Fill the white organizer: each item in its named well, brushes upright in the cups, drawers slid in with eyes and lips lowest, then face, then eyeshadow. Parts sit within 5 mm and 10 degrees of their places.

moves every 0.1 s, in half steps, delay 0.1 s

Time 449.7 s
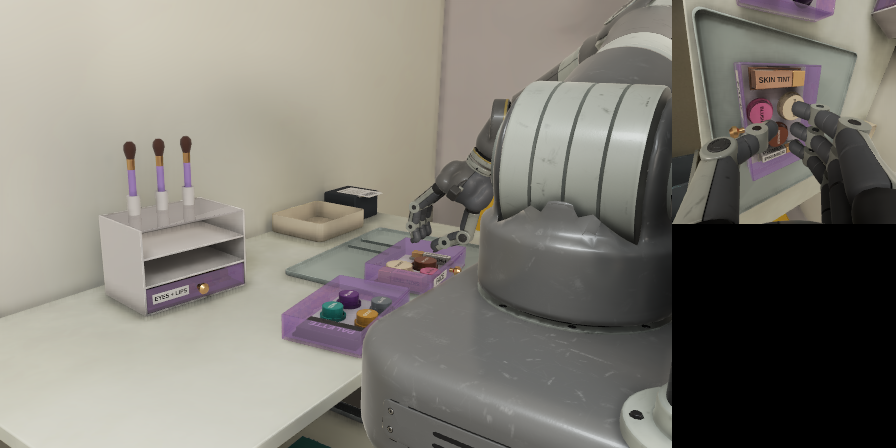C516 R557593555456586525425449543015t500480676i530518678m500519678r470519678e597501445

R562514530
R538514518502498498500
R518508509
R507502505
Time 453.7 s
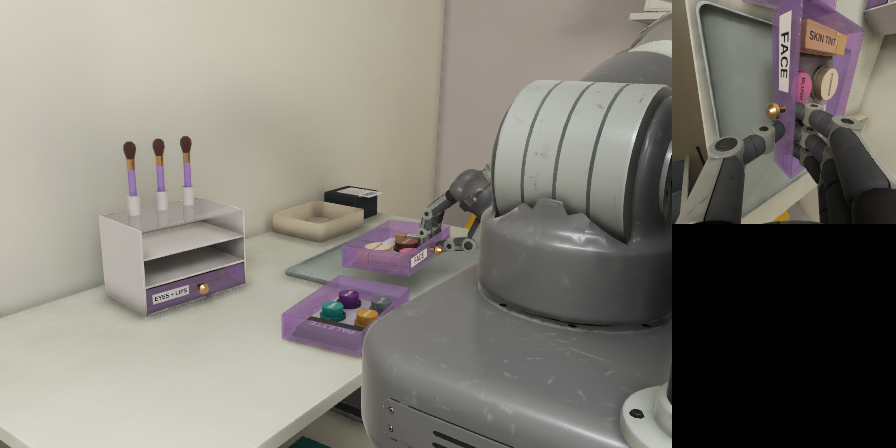C516 R550594547451581532432441543000t500490674i530512678m500512678r470513678e605495437

R417484439496508499500
R417484439496508499500
R415484441496508499500e456436493
R415486441496508499500e446438495
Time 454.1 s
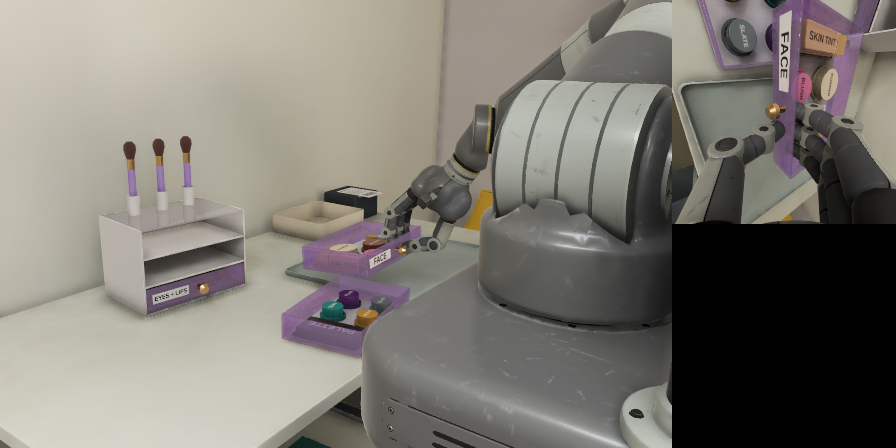C516 R532591534455583533433444549000t500489674i530512678m500512678r470513677e597479436

R415486441498508498500e437438496
R415486439498508498500e428436494
R415486439496508499500e422440493
R415486441496508499500e415446490
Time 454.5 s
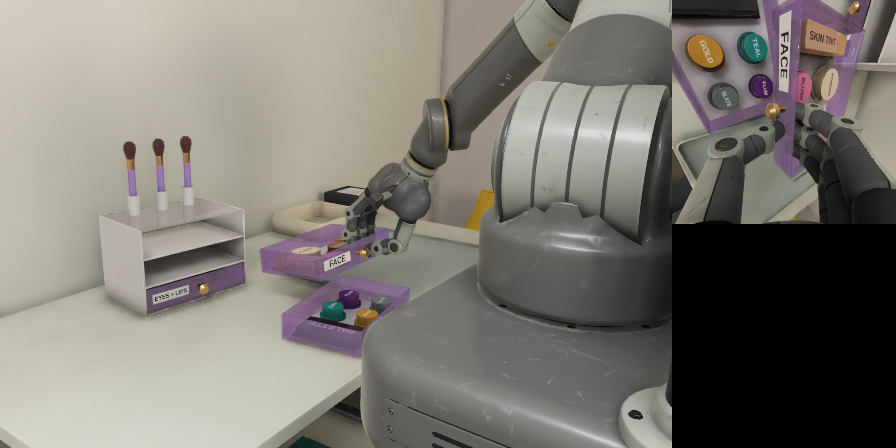C516 R511588520460585534435448555000t500489674i530512678m500512678r470513677e579464434

R415486441498508498500e410448485
R415486439498508500500e407452479
R415488441498506500500e405460477
R417490443498506498500e407466475
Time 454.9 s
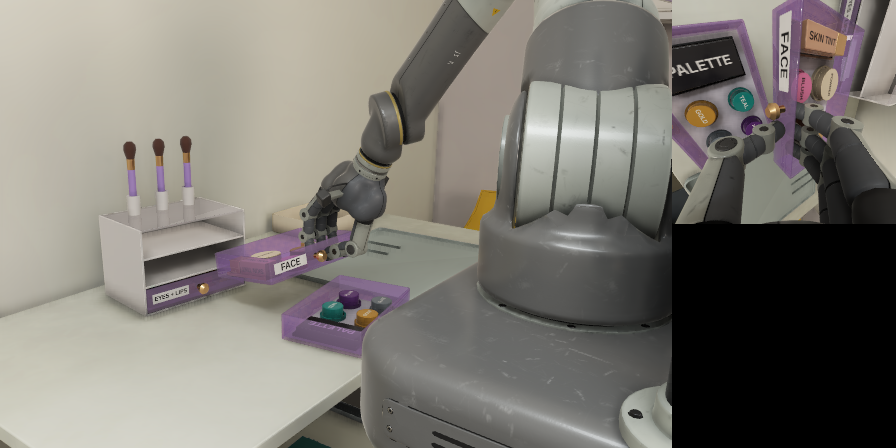C516 R492586508464587534438450560000t500490674i530512678m500512678r470513677e557453430

R422494448498506498500t500524487m500481491r500484492e415474476
R434498454498504500500e425484478
R454506467e447494487
R472508480500502502500e469500495
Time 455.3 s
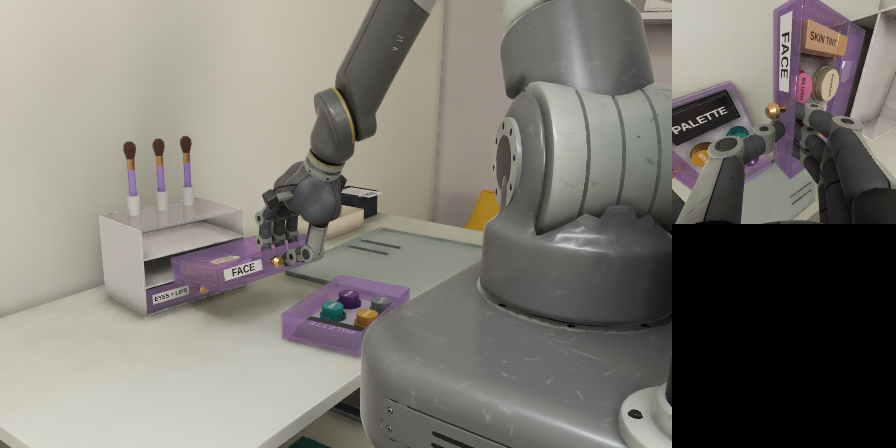C516 R478586499466588534439452563000t500489674i530512678m500512678r470513677e540449426

R488506490e488502500
R495500495e500502502
Re507502503
Re507502503
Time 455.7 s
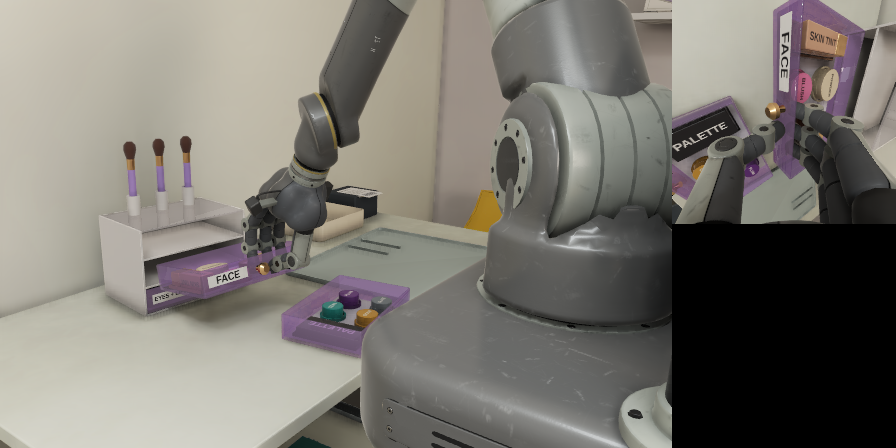C516 R476588497467588534439452564000t500489674i530512678m500512678r470513677e537449425

R500498500e507502503
Re507504503
Re509502503
Re509502503
